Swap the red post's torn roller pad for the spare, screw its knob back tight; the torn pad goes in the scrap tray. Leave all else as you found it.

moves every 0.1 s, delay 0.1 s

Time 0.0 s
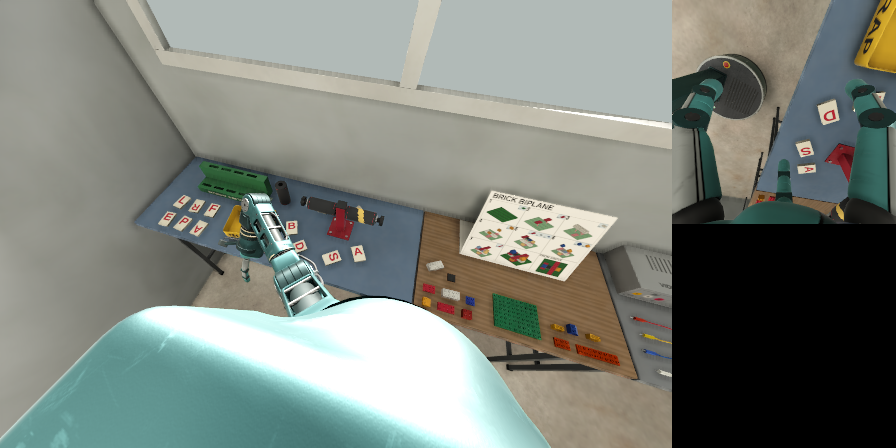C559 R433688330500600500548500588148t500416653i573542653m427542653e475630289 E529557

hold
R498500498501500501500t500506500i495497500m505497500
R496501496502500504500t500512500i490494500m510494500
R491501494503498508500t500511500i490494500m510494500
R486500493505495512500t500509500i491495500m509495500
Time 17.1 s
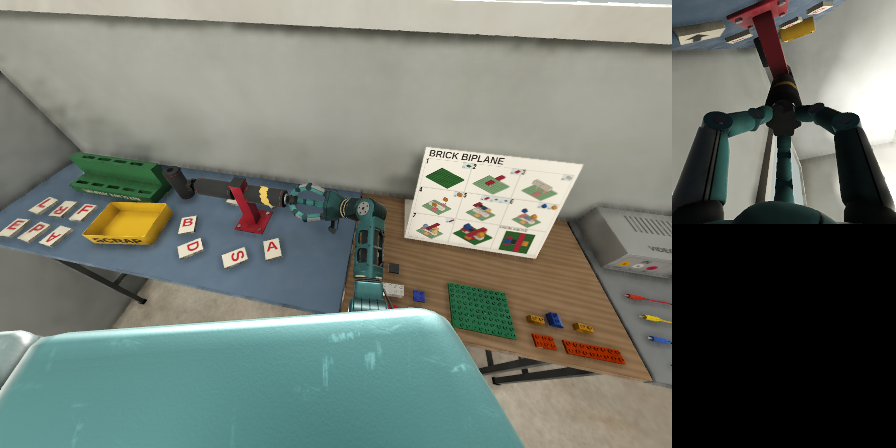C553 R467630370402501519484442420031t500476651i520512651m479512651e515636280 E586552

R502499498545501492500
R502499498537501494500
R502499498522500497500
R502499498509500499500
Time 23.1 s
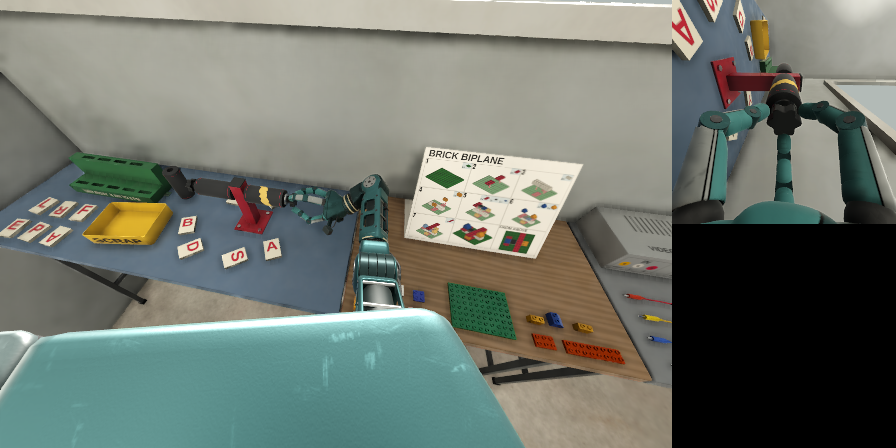C553 R467630370402500520510414549038t500473652i523513652m476514652e518614301 E586552

R500500500523500495500t500503501i497498501m499501501
R501500500545500491500t500506498i492495497m510494496
R501500499556500489500t500520491i475486486m525485486
R501500499558500488500t500530482i463479472m537478473
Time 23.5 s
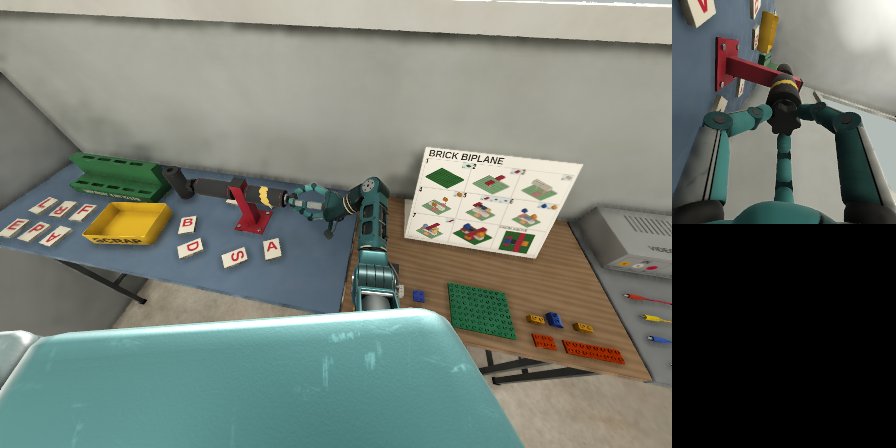C553 R467630370402500520502401510035t500475652i522513652m477513652e517620297 E586552

R502500499559500488500i463479472m537479473
R502500498559500489500t500529483
R503499498559500489500
R503499498557500489500i465480473
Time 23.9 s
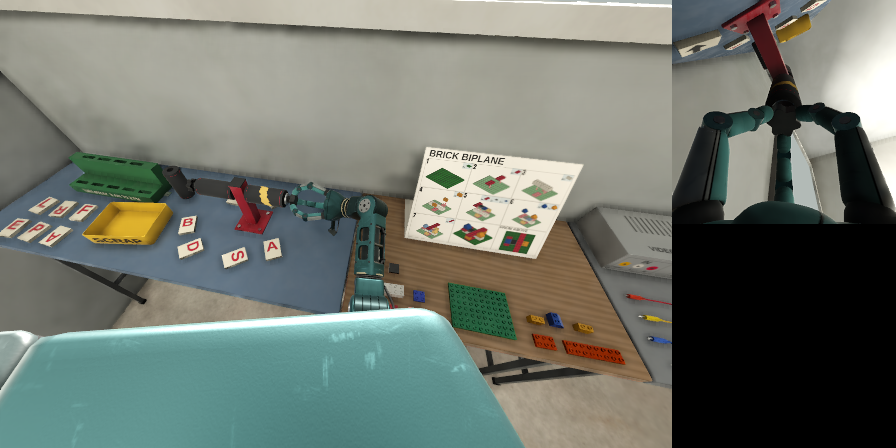C553 R467630370402500519487427433032t500476651i520512651m478513651e516632285 E586552

R503499497552501490500
R503499497546501492500
R503499497538500493500
R503499497522500496500
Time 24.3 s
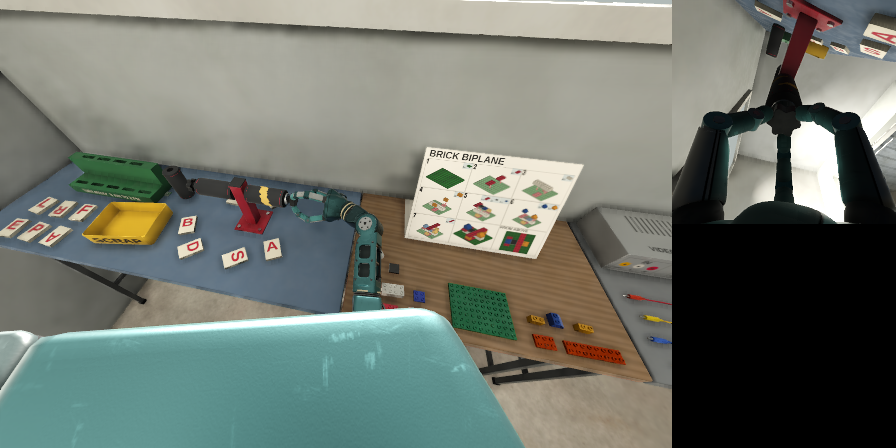C553 R467630370402501520480496402032t500476651i521512651m478512651e515639276 E586552

hold
R503500497501500501500
hold
hold
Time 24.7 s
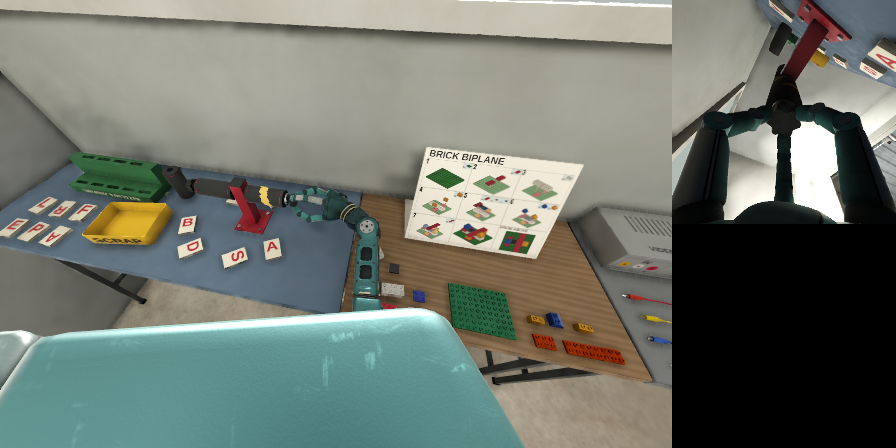C553 R468630370402500520480503402032t500476651i520512651m478513651e515639276 E586552

R502499498499500501500t500520490i475485485m525485485
R500499498498500501500t500505498i494496497m507496497
R500499498498499501500t500499500i501500500m499500500
R500500499498499501500t500499500
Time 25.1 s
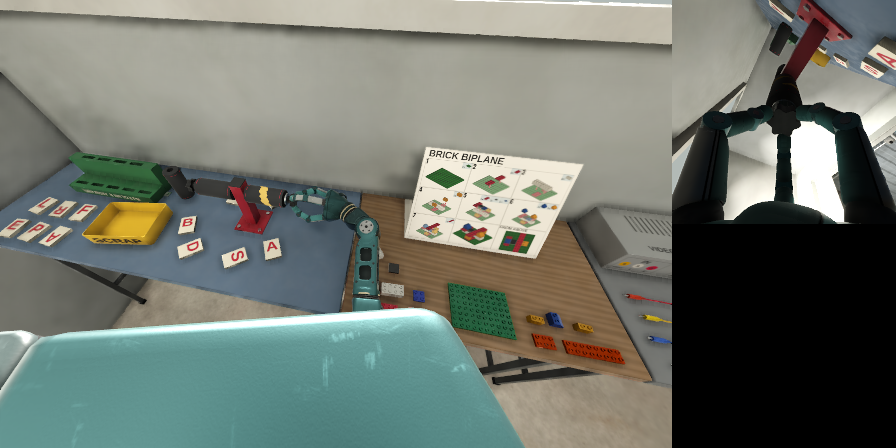C553 R467630370402500521479502402034t500475651i521512651m478513651e514639276 E586552

R500500499497500501500t500499500i501501500m499501500
R500500499493500501500t500499500i501501500m498501500
R500500499480499504500t500495500i506503500m495503500
R500499499466499507500t500493500m494503500
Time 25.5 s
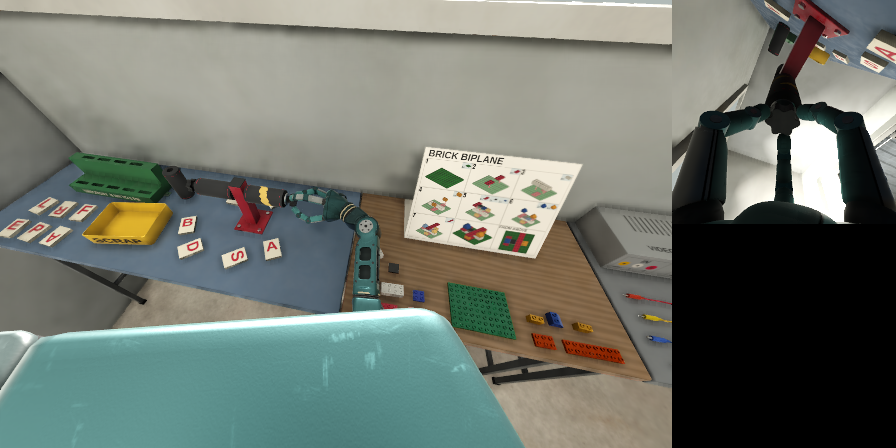C553 R467630370402500519481488403040t500471652i524514652m475514652e514639277 E586552

R500499500455500509500t500493501i505503501m496502501
R500499501448501510500t500497501m498501501
R500499501445501511500i502501501
R501500501443500511500
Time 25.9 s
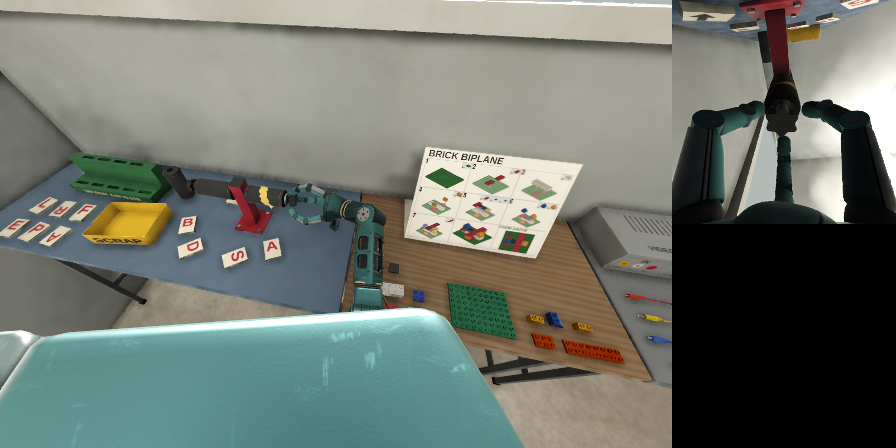C553 R467630370402500520485433427051t500465653i529517652m471517652e515636281 E586552

R501500501443500511500
R500499501443500511500
R500499500443499511500
R500499499443499512500
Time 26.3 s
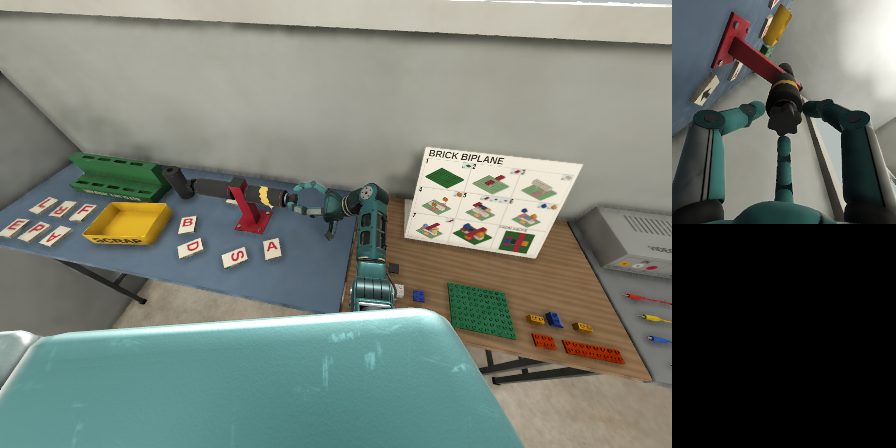C553 R467630370402500521500400500051t500466653i529517653m471517652e516626292 E586552

R500500499452500509500t500506500i495497500m504497500
R500500499471500505500t500511500i490494500m509495500
R500500500487499502500t500508498i490494497m509495497
R500500500496499501500t500502500i498499500m501499500
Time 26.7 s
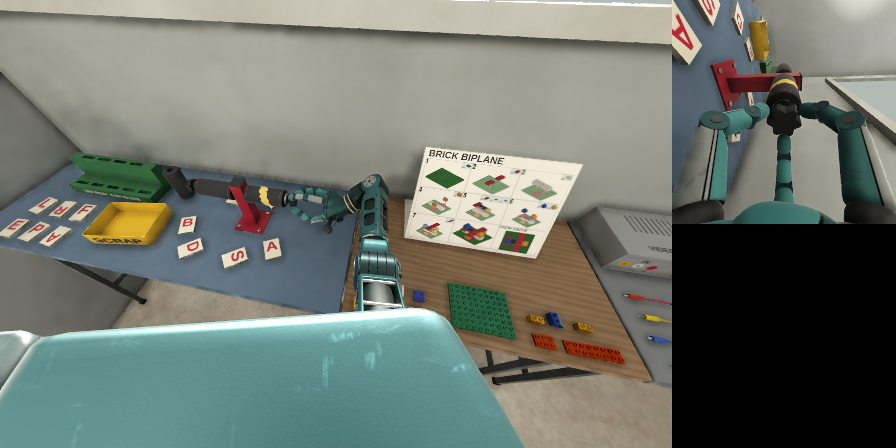C553 R467630370402500520511416553038t500473653i524514653m476514653e518613302 E586552

R500500500510500498500t500501500i499500500m499500500
R501500500532500494500t500513495i483490492m516491493
R501501499550500490500t500526488i469482481m531482482
R501500499558500489500t500524488
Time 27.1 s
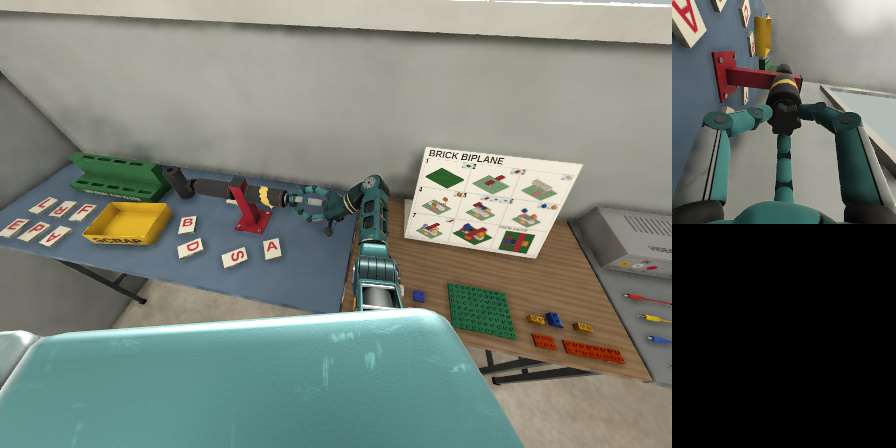C553 R467630370402500520506405529034t500475652i522513652m478513652e518616300 E586552

R501500499560500488500t500526487i467481478m531482480
R502500499560500488500t500528484i465480474m534480476
R502499498560500488500t500530482i462478471m537479473
R502499498561500488500i463478472m536479474
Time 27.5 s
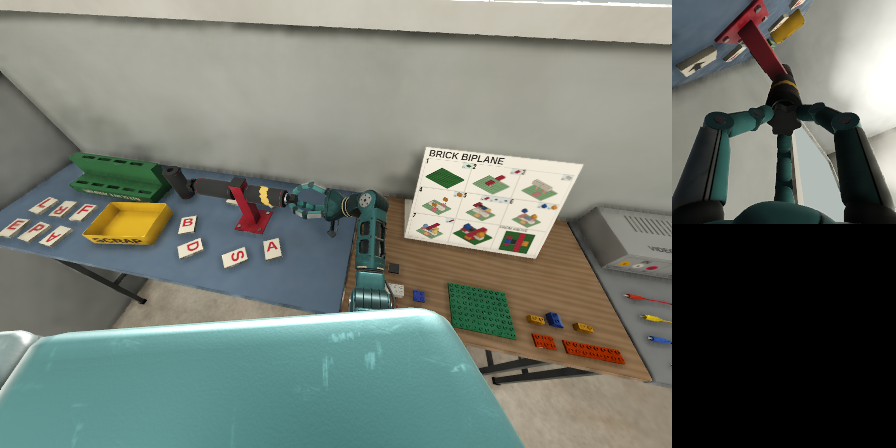C553 R467630370402500519490415448032t500476652i521512652m478512651e516630288 E586552

R502499497559500489500t500530483
R503500497552501491500
R503500497546501492500
R503500497534501494500
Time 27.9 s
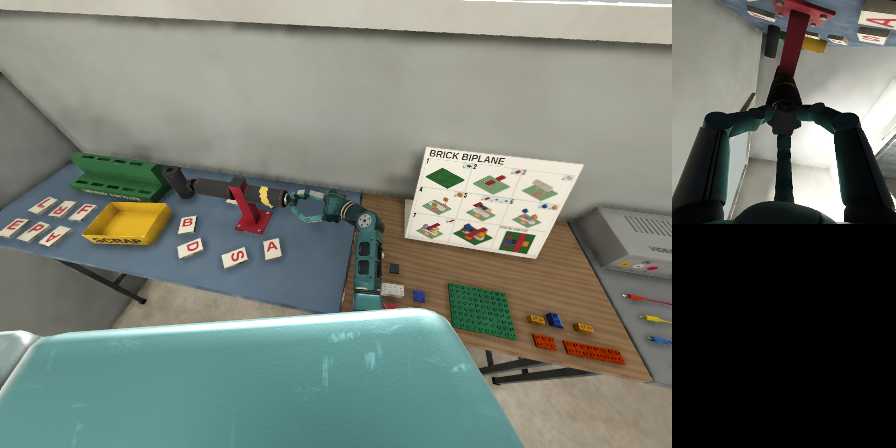C553 R468630370402500519481479404032t500476652i521512652m479512651e515638277 E586552

R503500497518500497500
hold
hold
hold
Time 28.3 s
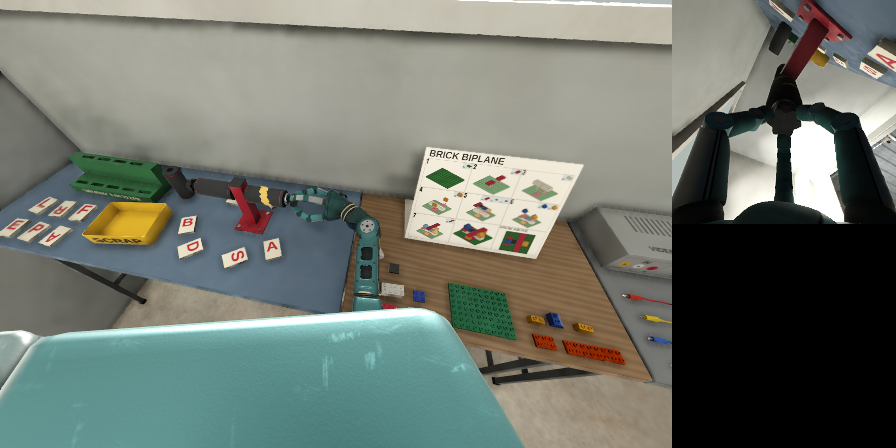C553 R468630370402500520480503402032t500476652i521512652m479512651e515639276 E586552

R501500498498500501500t500516493i480488489m520489490
R500500498t500501500i499500500m501500500
R500500498498500501500t500499500i501500500m499500500
Rt500499500i501501500m499501500
R500500499497500500500t500499499i501501499m499501499
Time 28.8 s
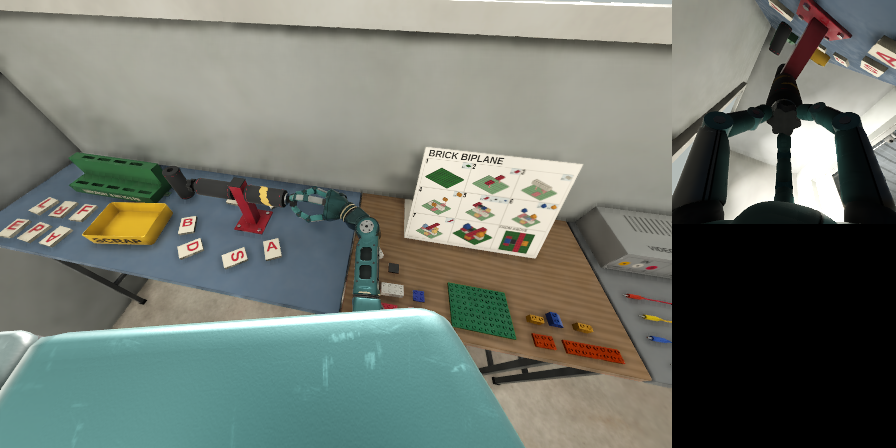C553 R467630370402500520480501402035t500474652i522513653m477513652e514639276 E586552

R500500499493500501500t500499499i502501499m498501499
R500499499480499504500t500493500i506504500m494504500
R500499499466499507500t500492500
R500499501456500509500t500492500
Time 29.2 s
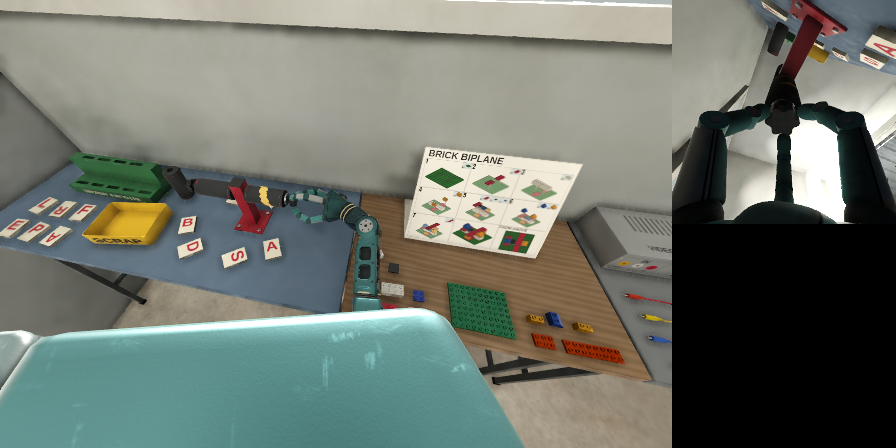C553 R467630370402500520481488403041t500471652i525514652m475515651e514639277 E586552

R500500501449501510500t500498500m498501501
R500499501445500511500
R500499501443500511500
R500500501442500511500
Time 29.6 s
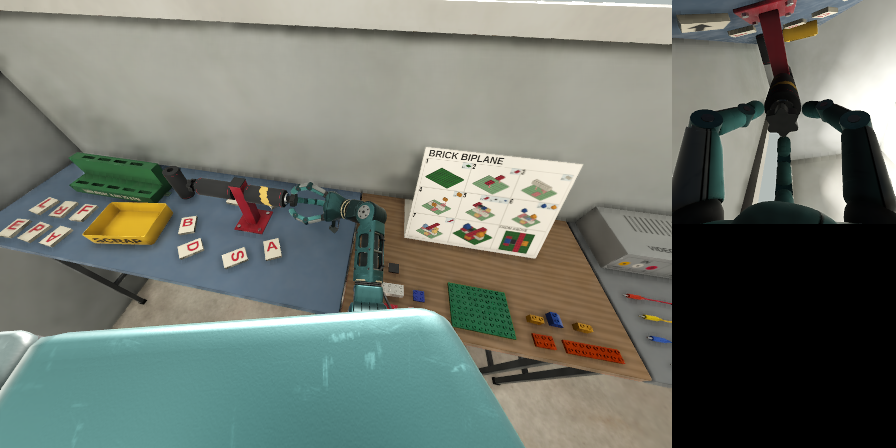C553 R467630370402499520489420442052t500465652i529517652m470517652e516631286 E586552

R500500500443500511500
R501499500443500511500
R501499500443499511500
R500499499452499510500t500504500i496498500m505497500
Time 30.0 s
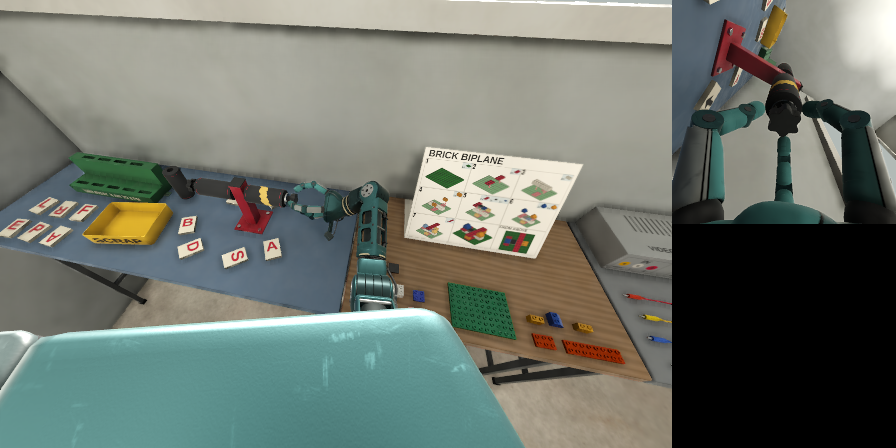C553 R467630370402500521504402520052t500465652i529517652m470517653e518618298 E586552

R500500499470499506500t500510500i491495500m509495500
R500501499487500502500t500511500i491495500m510494500
Rt500506498i491495497m509495497
R500500499510500498500t500516493i478487488m522487488
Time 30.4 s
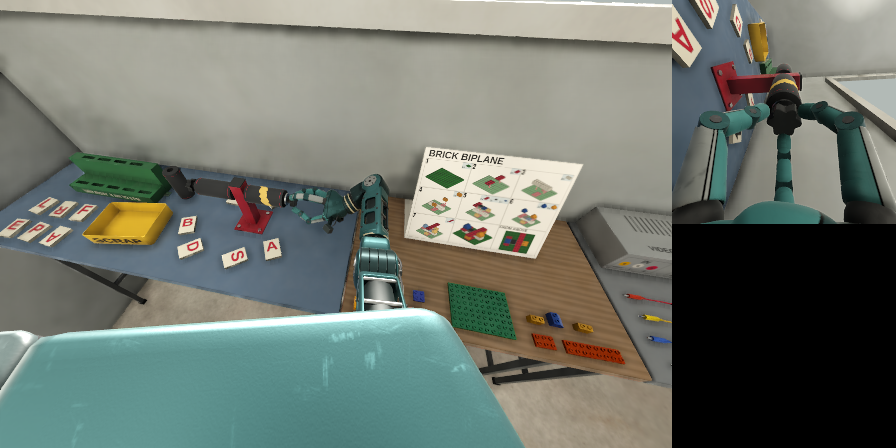C553 R467630370402500520511417555035t500474652i523513653m477513653e518612302 E586552

R500500500532499494500t500526486i466481476m535480475
R501500500550500490500t500530483i463479471m538478470
R501500499559500488500i463479472m537478471
R502500499560500488500
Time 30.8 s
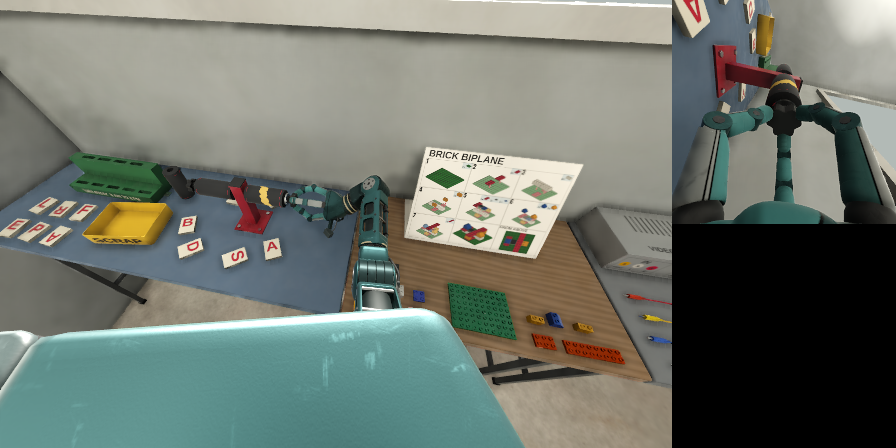C553 R467630370402500520504402520031t500476651i521512651m479512651e518620297 E586552

R502500499560500488500t500528484
R502499498561501488500
R503499498561501488500
R503499498558500489500
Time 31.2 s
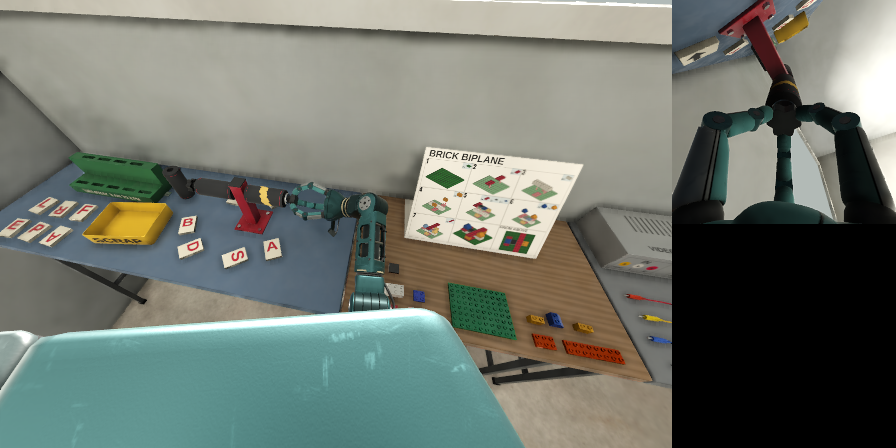C553 R467630370402500520488422439031t500476651i520512651m479512651e516633284 E586552

R503499498552500490500
R503499497546500492500
R503500498534501494500
R503500498518501497500
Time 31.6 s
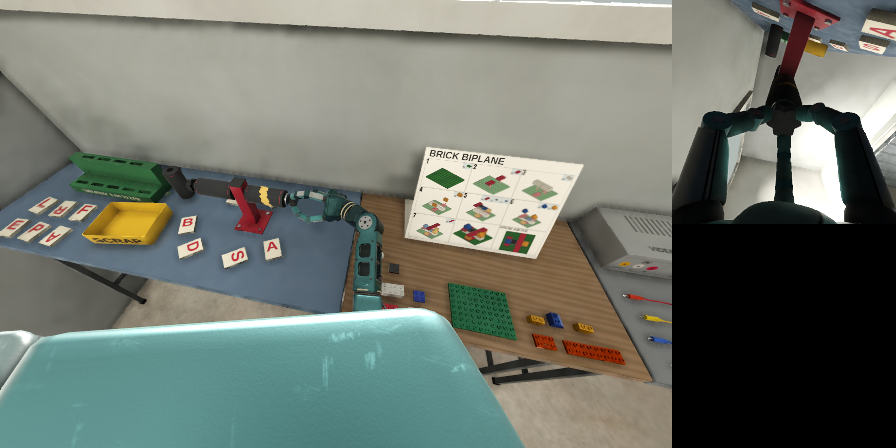C553 R468630370402500519481487403031t500476651i520512651m479512651e515638276 E586552

hold
hold
hold
R502500499498500501500t500515493i480488489m521488489
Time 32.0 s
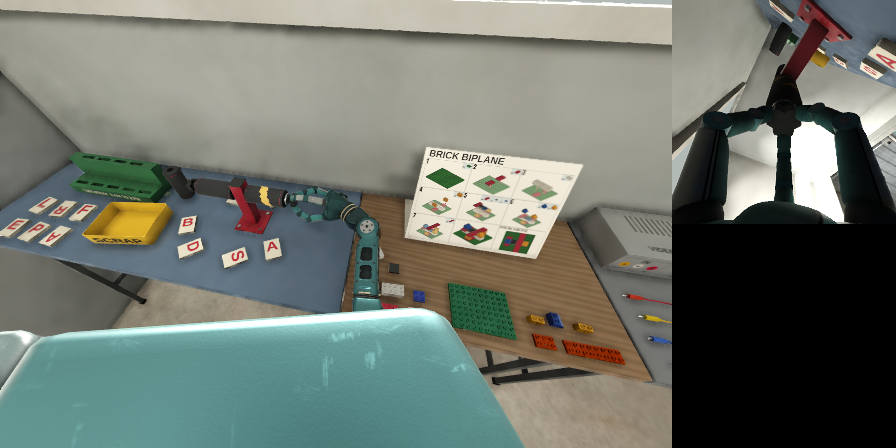C553 R468630370402500520480503402031t500476651i520512651m479512651e515639276 E586552

R501500499t500499500i499500500m501500500
Ri501500500m499500500
R501500500498499501500t500499500i501501500m499501500
R500500500497499501500t500499500i501501500m499501500
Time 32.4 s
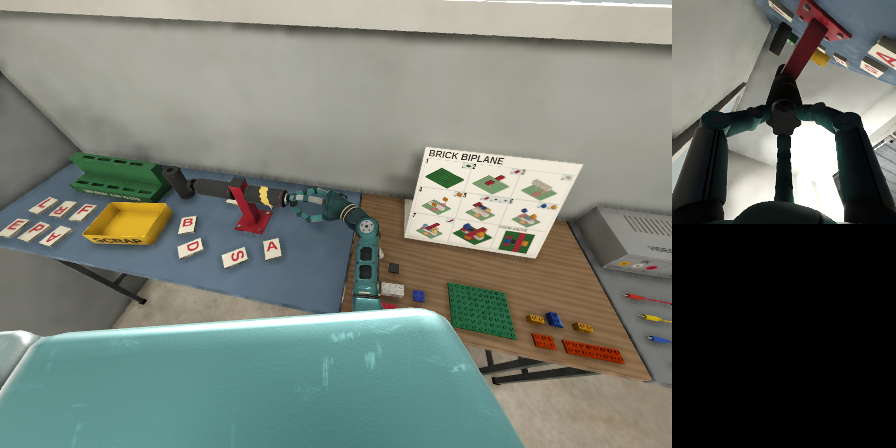C553 R467630370402500520480501402036t500474651i522513652m477513652e514639276 E586552

R500500500493500501500t500498500i502501500m499501500
R500499499480500504500t500493501i506504500m494503500
R500499499464500507500
R500499500451500510500
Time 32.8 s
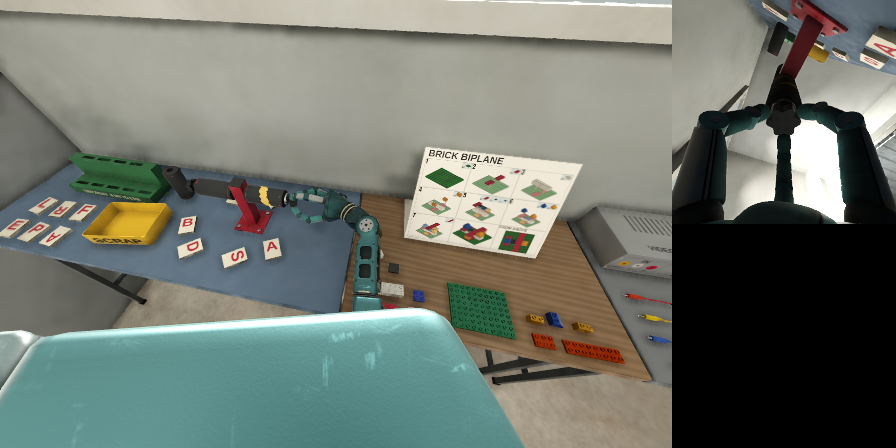C553 R467630370402500519481481404044t500470652i526515652m474515652e515638278 E586552

R500500501443500512500
R500500502440500512500t500499500
R501499501440500511500
R501499500439500511500
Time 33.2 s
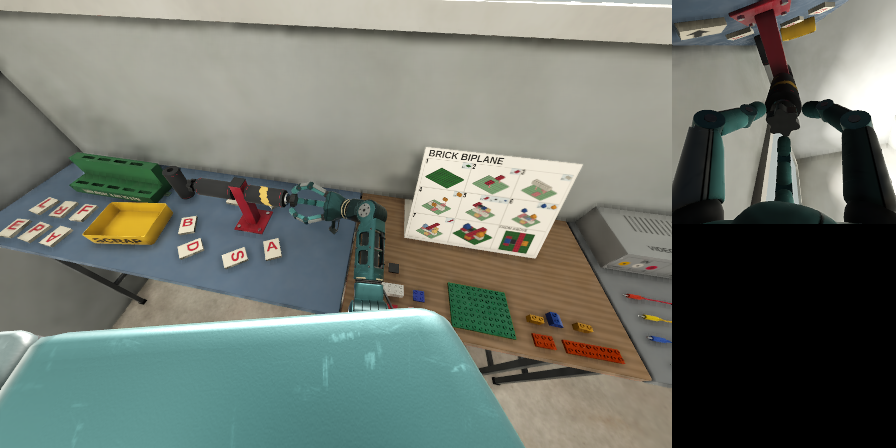C553 R467630370402499520488422439051t500467652i529517652m471517652e515633284 E586552

R500500500440500512500
R500500500443500511500
R500499500448499510500t500502500i498499500m502499500
R500499500465499507500t500508500i494496500m507496500
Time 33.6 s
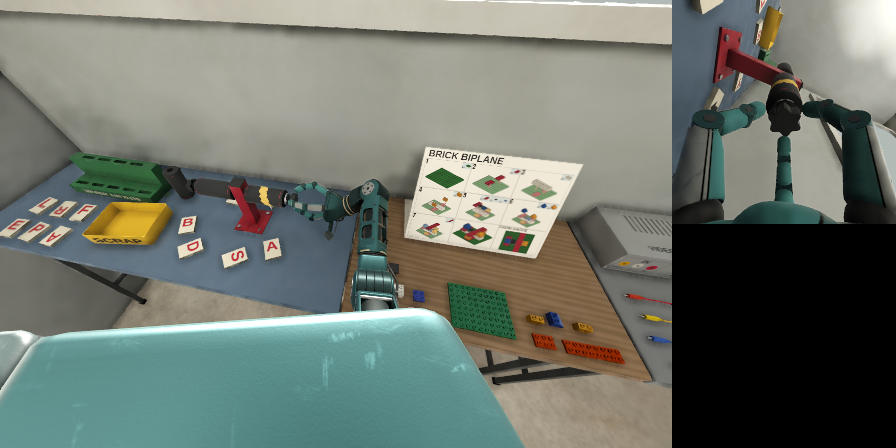C553 R467630370402500521504402519051t500466652i529517652m471517652e517621297 E586552

R500499499482499504500t500506500i496498500m505497500
Rt500508497i489494496m511494496
R500500500502500499500t500501500i499500500m501499500
R500501500523500495500t500498501i498499501m500500501
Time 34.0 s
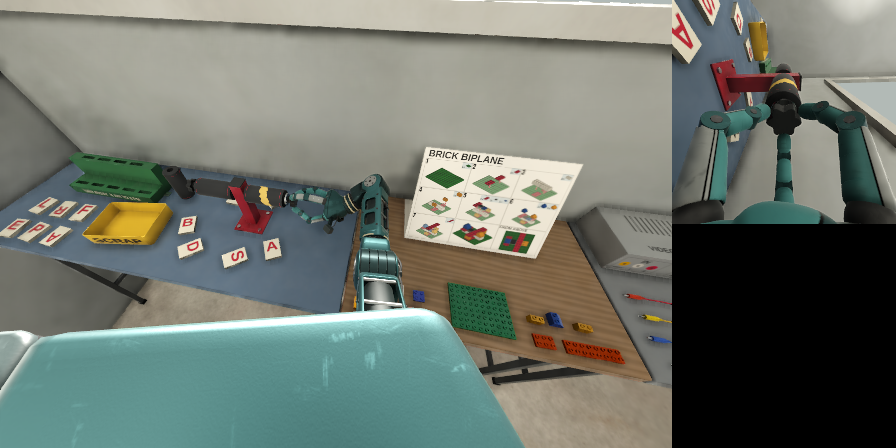C553 R467630370402500520511415551038t500473652i524514651m477513652e518613302 E586552

R501501500545500491500t500506499i492496498m509495497
R501500499557500489500t500520491i475486487m525485486
R500500499559500488500t500531483i463479473m537479473
R501500499559501488500t500530483i463479472m537479472
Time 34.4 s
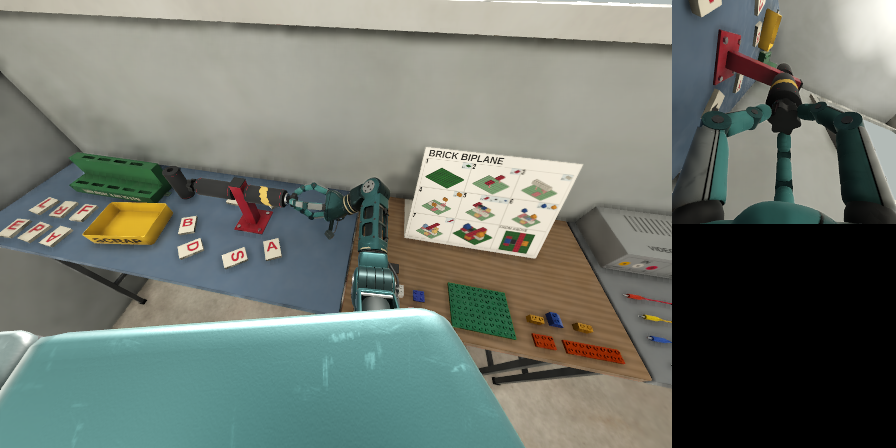C553 R468630370402500520501400502034t500474652i522513652m479512652e517623295 E586552

R502500499559501488500
R502500498560500489500
R502500498558500489500
R503500498552501490500
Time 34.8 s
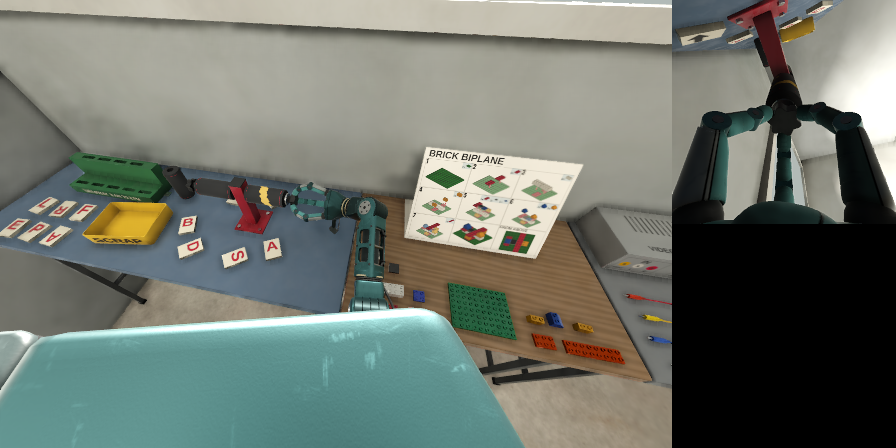C553 R468630370402500519485442420032t500476651i521512651m479512651e515636280 E586552

R503501498546501491500
R503501499538500493500
R503501499522500496500
R503501499508501499500
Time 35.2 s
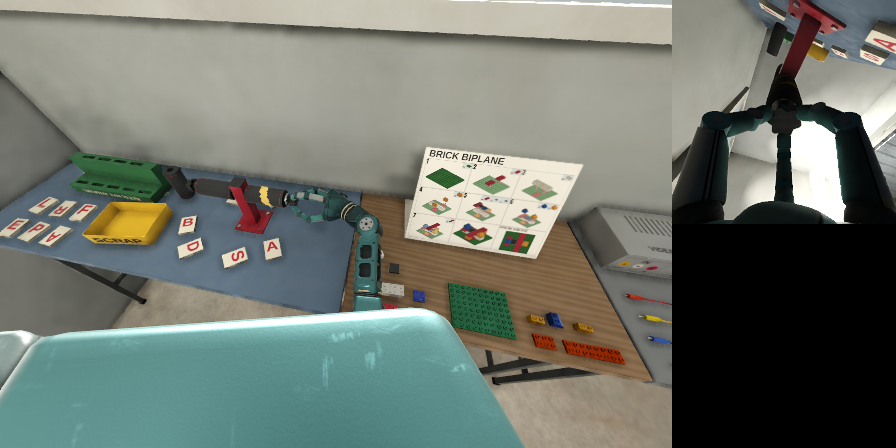C553 R468630370402500519481496402032t500476651i521512651m479512651e515638277 E586552

hold
hold
R502501500498500501500t500520491i475485485m525486485
R500501500t500505498i493496497m507496497
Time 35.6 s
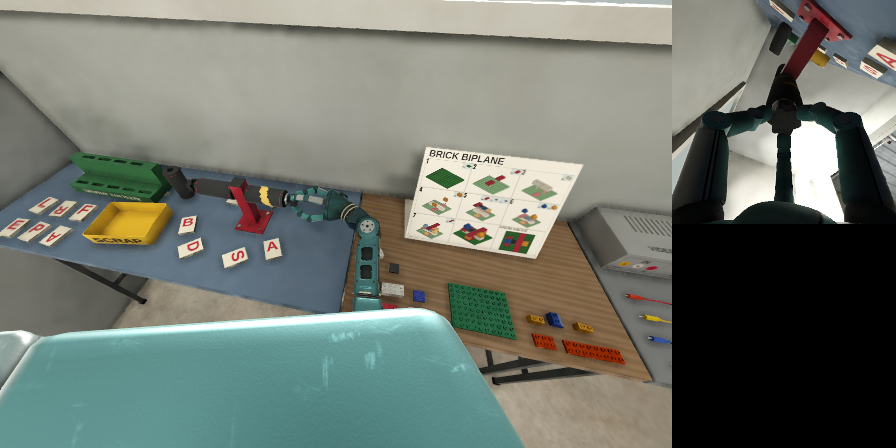C553 R468630370402500520480503402032t500476651i521512651m479512651e515639276 E586552

R500501500498500501500t500499500i501500500m499500500
Rt500499500
R500500500497500501500t500498500i501501500m499501500
R500500500493499501500t500498500i502501500m499501500
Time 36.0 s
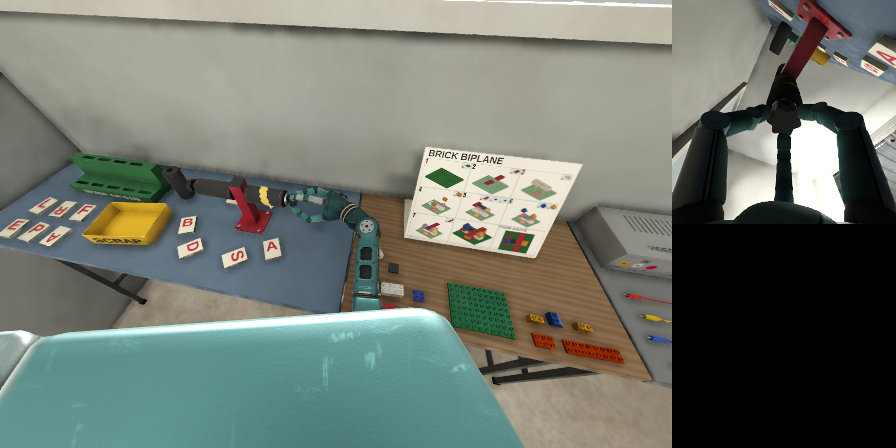C553 R467630370402500520480501402037t500473651i523513652m477513652e514639276 E586552

R500500500480499504500t500494500i505503500m495503500
R500499500466500507500i505503500m494504500
R500499500455500509500t500496501
R500499501449500510500t500498501i502501501
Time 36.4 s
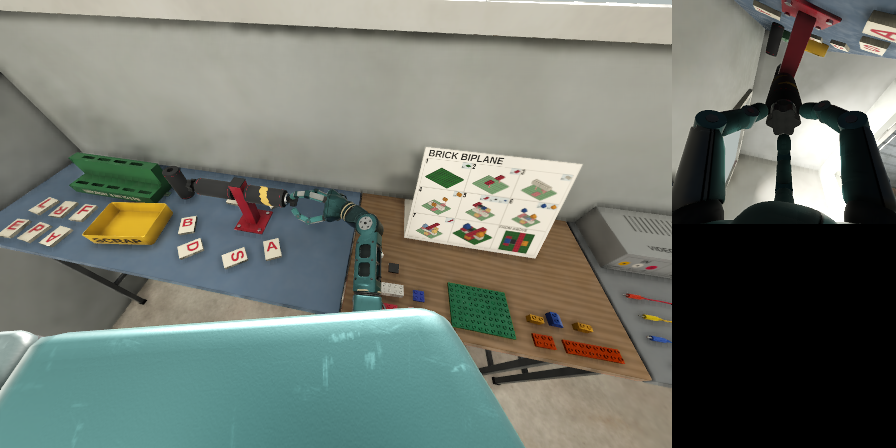C553 R467630370402499519481474405046t500468651i527516652m473515652e515638278 E586552

R500500501445500511500i501501501
R501500501443500511500m500500501
R501500501443500511500t500499500
R500499500443500511500
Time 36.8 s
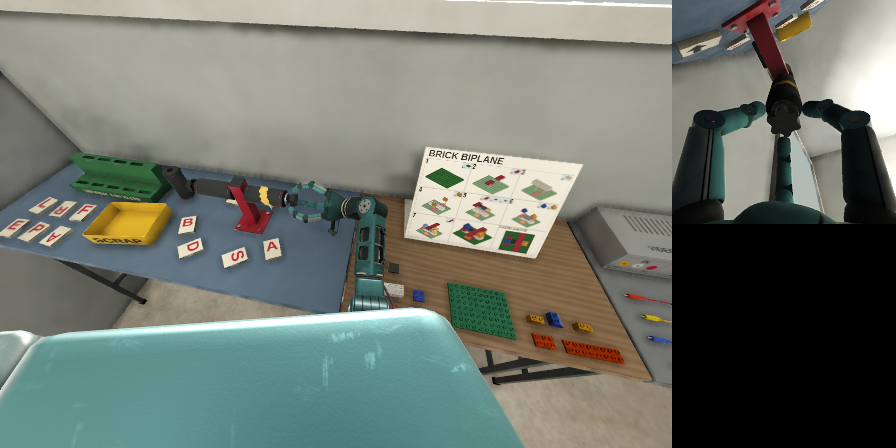C553 R467630370402499520491414451051t500467652i529517653m470517652e516631286 E586552

R500499500443500511500
R500499500444499511500
R500499500452499509500t500505500i495497500m505497500
R500500499470499505500t500511500i490494500m510494500
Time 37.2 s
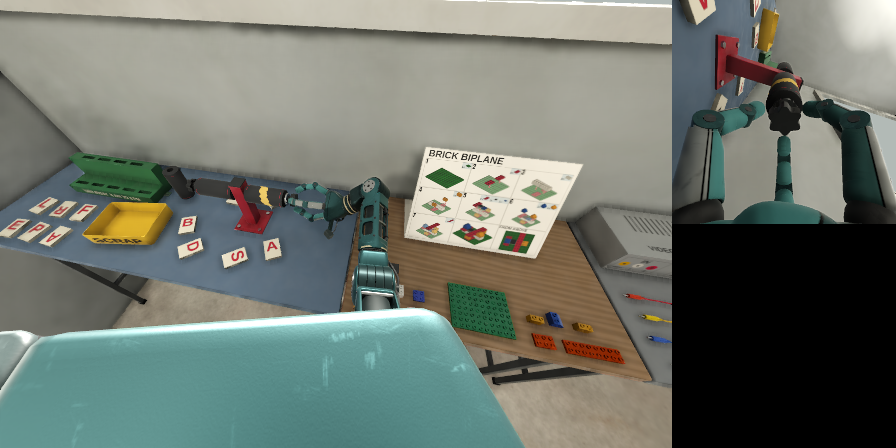C553 R468630371402500520508408538052t500466652i529517653m471517653e518614301 E586552

R500500499487500502500t500503499i495497498m505497498
R500500499496500501500t500513495i482490492m518490492
R500500500509500498500t500500501i499500500m503498500
R500501500531500494500t500509497i488493495m512493495
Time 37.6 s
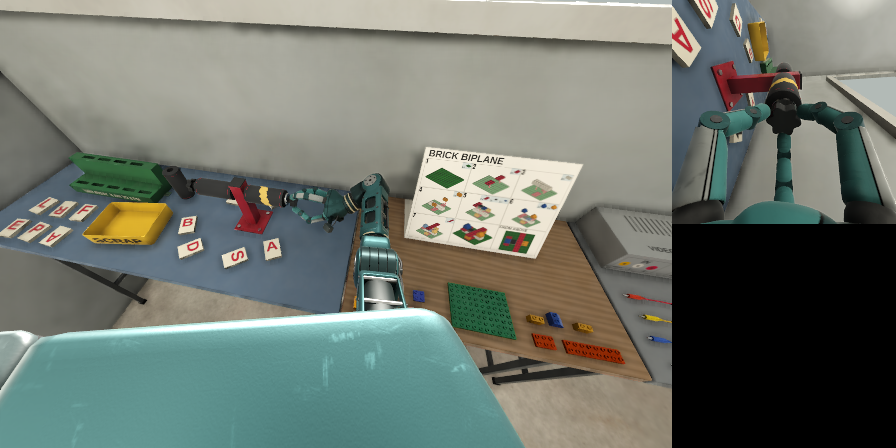C553 R467630371402500520511417555034t500474651i522512651m479512651e518612303 E586552

R501501500548500491500t500521491i474485485m526485485
R500500499557500489500t500532482i460477470m538478471
R501500499560500488500m537479471
R502500499560500488500i462478471
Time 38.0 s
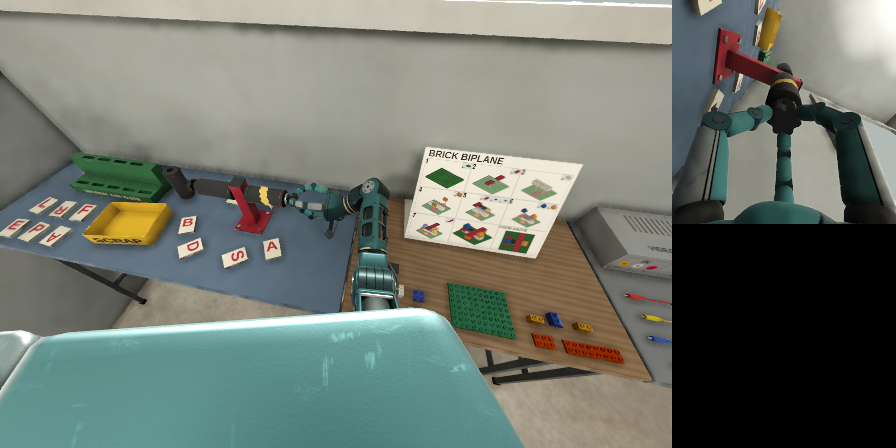C553 R468630371402500520498401490031t500475651i521512651m480512651e517627291 E586552

R502500499560500488500
R502500499560501488500
R502501499559501489500
R503501499553501490500
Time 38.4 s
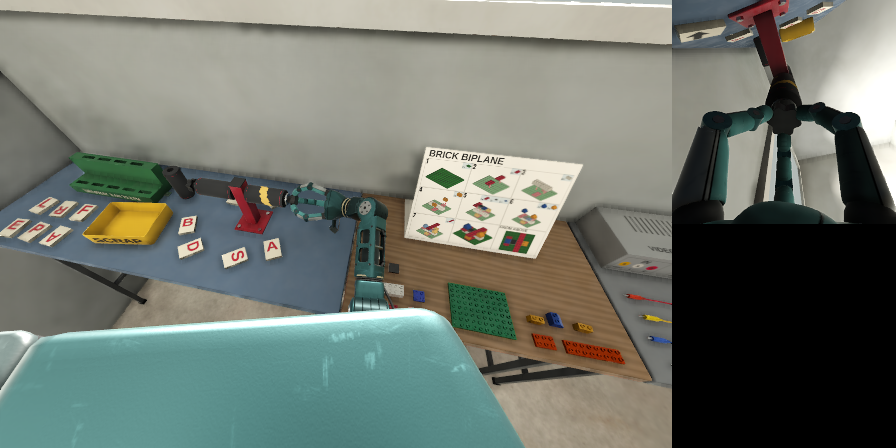C553 R468630370402500519485435425031t500476651i521512651m480512651e516634282 E586552

R503501499547501491500
R503501499536501493500
R503501500519501497500
hold
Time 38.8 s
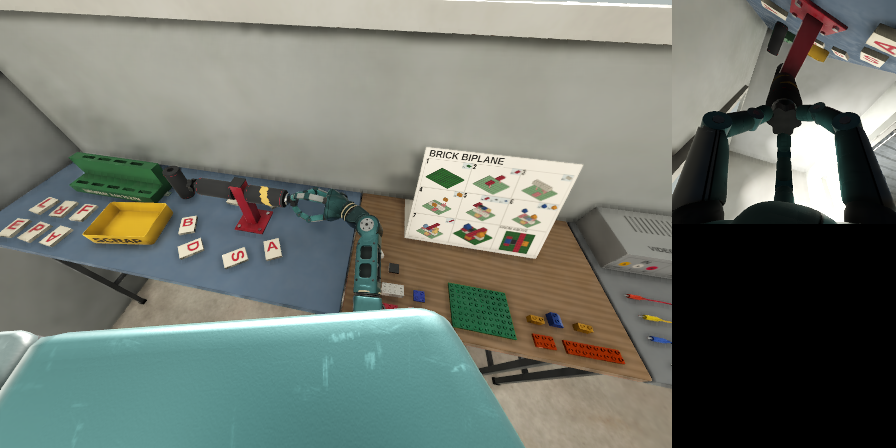C553 R468630370402500520480498402031t500476651i521512651m480512651e515639276 E586552

hold
hold
R502501500499500500500t500517492i477487487m523488487
R500501501498500500500t500502499i497499499m503499499
Rt500499500i501500500m499500500
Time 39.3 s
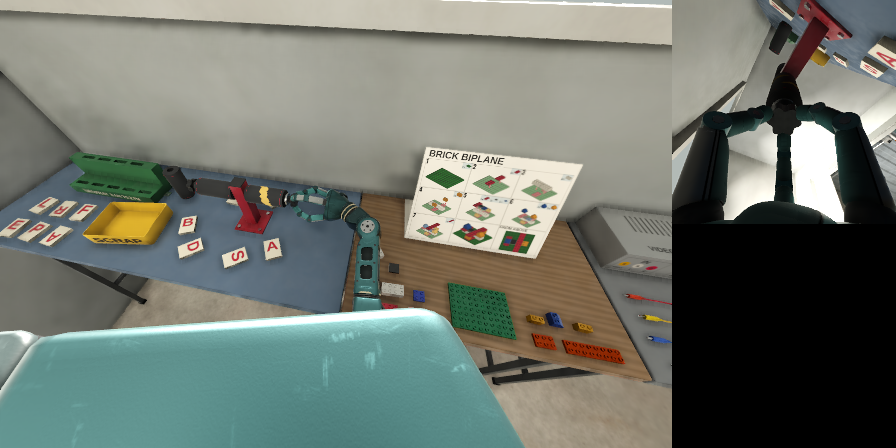C553 R468630370402500520480503402032t500475651i521512651m480512651e515639276 E586552

R500501501498500501500t500499500i501501500
R500500501497500501500t500498500i501501500m499500500
R500500500493500501500t500498500i501501500m499501500
R500500500480500504500t500493500i506503500m494503500
